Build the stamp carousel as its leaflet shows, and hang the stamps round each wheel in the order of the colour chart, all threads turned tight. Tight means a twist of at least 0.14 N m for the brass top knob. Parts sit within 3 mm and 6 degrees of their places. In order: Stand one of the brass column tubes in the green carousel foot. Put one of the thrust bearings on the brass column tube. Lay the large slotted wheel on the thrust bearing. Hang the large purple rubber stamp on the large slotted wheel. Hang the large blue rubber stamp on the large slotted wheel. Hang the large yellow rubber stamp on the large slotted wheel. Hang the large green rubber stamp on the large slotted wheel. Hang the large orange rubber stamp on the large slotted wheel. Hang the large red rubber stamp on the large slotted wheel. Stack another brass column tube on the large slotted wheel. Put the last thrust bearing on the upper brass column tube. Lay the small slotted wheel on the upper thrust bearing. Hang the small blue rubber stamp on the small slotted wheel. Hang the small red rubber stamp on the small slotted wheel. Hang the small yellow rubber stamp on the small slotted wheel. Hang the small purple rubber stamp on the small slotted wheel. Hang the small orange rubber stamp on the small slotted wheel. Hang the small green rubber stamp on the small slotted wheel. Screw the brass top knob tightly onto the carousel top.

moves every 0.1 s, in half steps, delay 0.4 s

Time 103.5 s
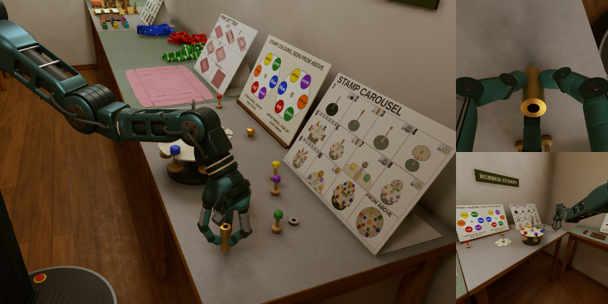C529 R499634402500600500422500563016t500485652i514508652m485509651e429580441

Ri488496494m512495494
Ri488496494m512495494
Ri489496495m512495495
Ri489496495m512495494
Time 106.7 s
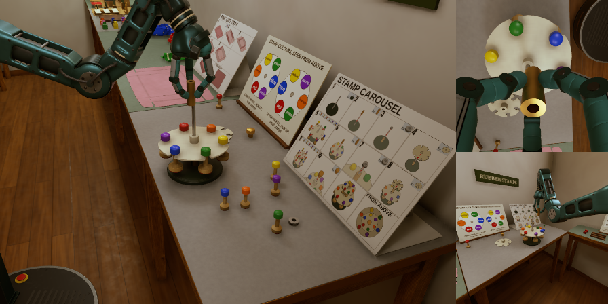C529 R479581476500600500405500531016t500485651i514508652m485509651e420574476

Ri488498495m513496494
R499500498500500500500i488498495m513496494
Ri488498495m513496494
R502502496i488498495m513496494
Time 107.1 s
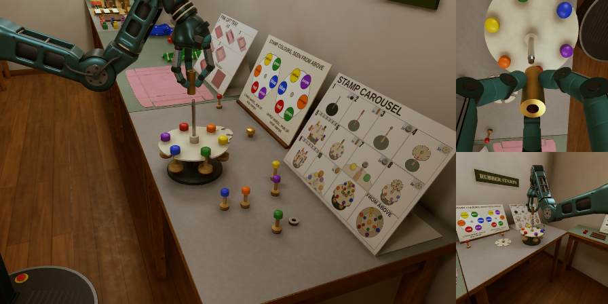C529 R478580487499600500403499525016t500485651i514508651m485509651e420573484

R506508487499500498500i488498495m513496494
R508512482500500496500i488498495m513496494
R503512486i487498495m513496494
R500510496i487498495m513496494
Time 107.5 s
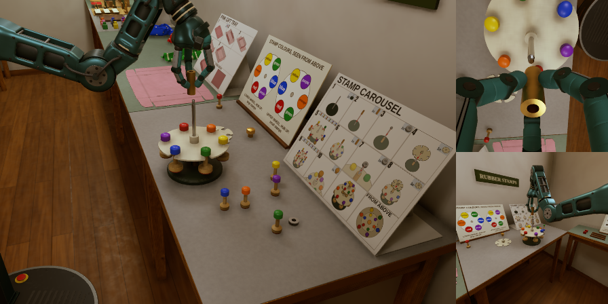C529 R478580487499600500403499525016t500485651i514508651m485509651e420573485

R498510501i487498495m513496494
R499512503i487498495m513496494
R501514502i487498495m514496494
R500514500i487498495m514496494
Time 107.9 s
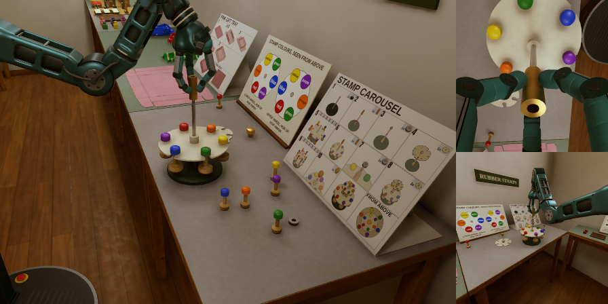C529 R480582484501600500403501525016t500485651i514508651m485509651e419575483

R499514498i487498495m514496494
R500510500i487498495m513497494
R500506500i487498495m513497494
Ri487498494m514497494
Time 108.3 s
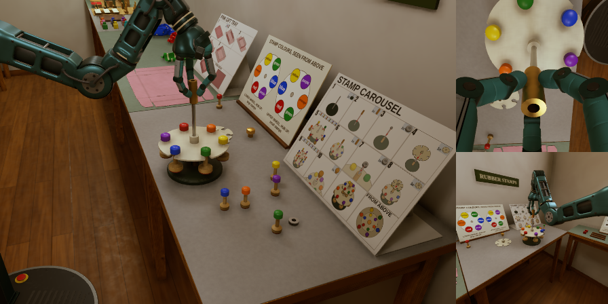C529 R480585484501600500403501525016t500485651i514508652m485509651e419577483

Ri487498494m514496494
R500498500i487498494m514497494
R500506500i487498495m513497494
R500524500i487498495m513497494
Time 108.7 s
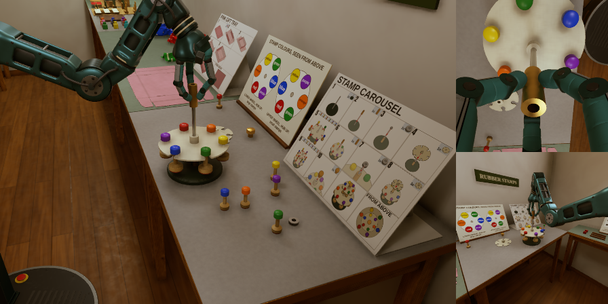C529 R480587484501600500403501525016t500485651i514508652m485509652e418578482

R500544500i487499495m513497494
R500558500i487498494m514496493
R500564500t500507497i487498494m513497494
R500564500i487498494m513497494
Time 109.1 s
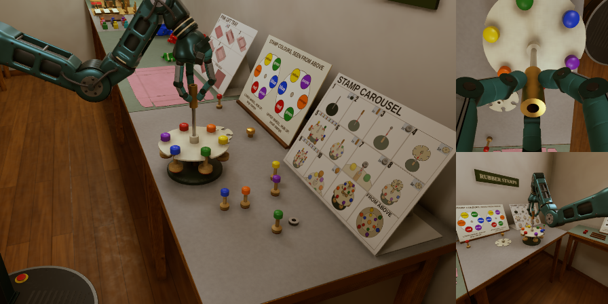C529 R480588484501600500403501525016t500485651i514508652m485509652e417579482

R500558500i487498494m513497494
R500544500i487499494m513497494
R500528500i487499494m513497494
Ri487498495m514497494
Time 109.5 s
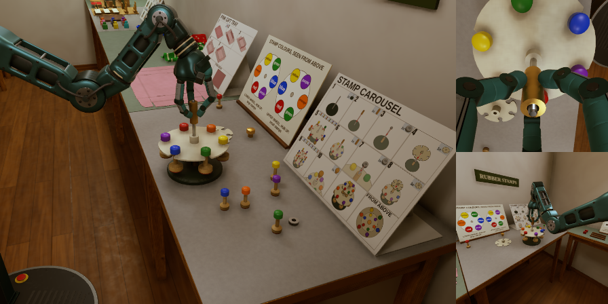C529 R480601484501600500403501525016t500485652i514508652m485509652e413586482

Ri487498494m513497494
Ri487498495m513498495
Ri487498494m513497494
Rt500505498i492499497m508498497
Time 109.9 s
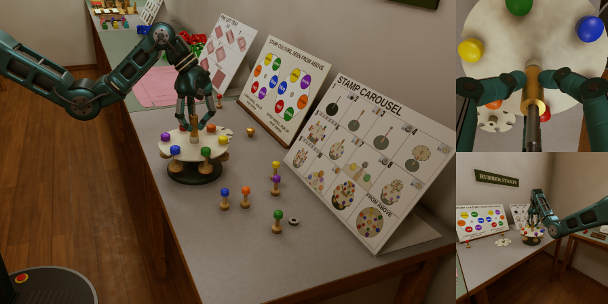C529 R480609484501600500403501525016t500485652i514508651m485509651e410591481

Rt500501500i499500500m501500500
Rt500499500i501500500m499500500
Rt500498500i501501500m499501500
Rt500498500i502501500m499501500
Rt500497500i502501500m498501500
Rt500493500i506503500m494503500
Rt500493500m495503500
hold
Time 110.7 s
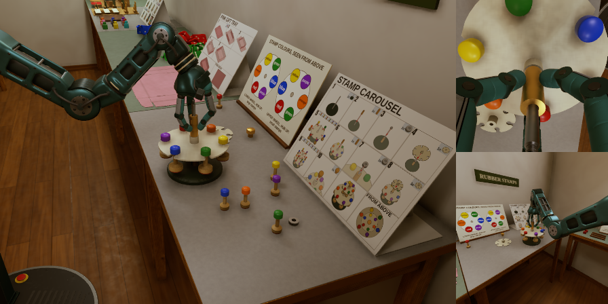C529 R480609484501600500403501525019t500483652i516509652m484509652e409591481

hold
R500492500
R500470500
R500444500
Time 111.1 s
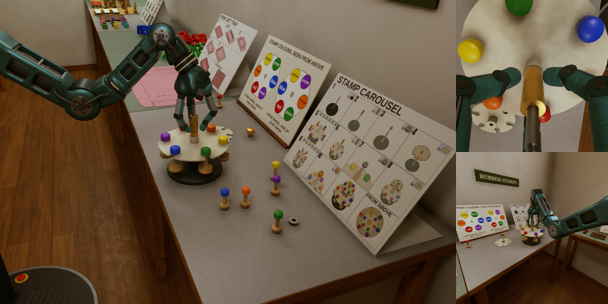C529 R480609484501600500403501525030t500477652i520512652m479512652e409591481

R500422500
R500414500
R499422498
R500442493498504501500
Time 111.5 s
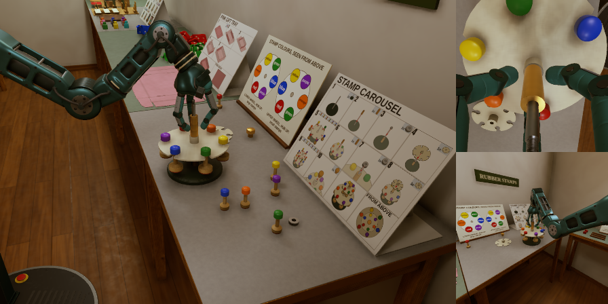C529 R480607484501600500403501525034t500475652i522513652m478513652e410590481

R503460482501514502500
R505480469501522502500
R509498448501530502500
R510516431501534502500
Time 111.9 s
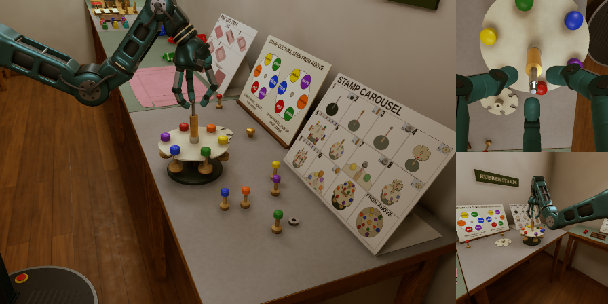C529 R480590484502600500403502525034t500475652i522513652m478513652e417580482

R511536421501536502500
R511556417501536502500
R511566417498536501500
R512572418497536499500
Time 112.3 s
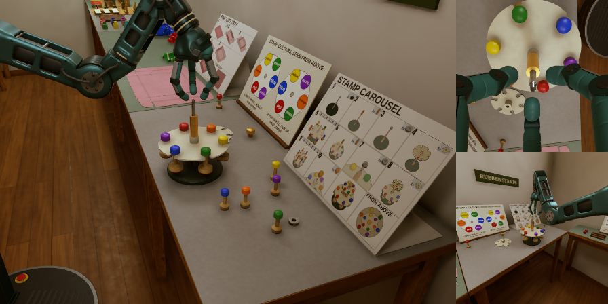C529 R481585478500600500408500539034t500475652i522513652m478513652e419576480

R511574421499534498500
R510574422500532500500
R509574420500532500500
R510572422497532499500
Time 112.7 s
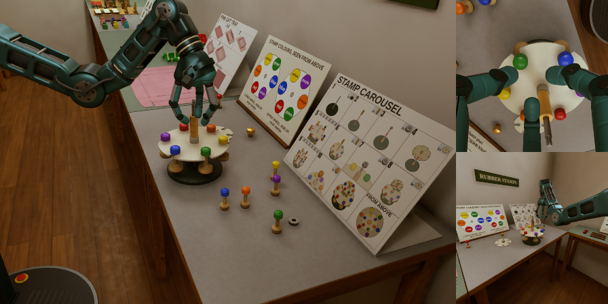C529 R483595460499600501422499562034t500475652i522513652m478513652e418579471

R508566432497530499500
R508556444499524498500
R506540459499518498500
R504524475500510500500
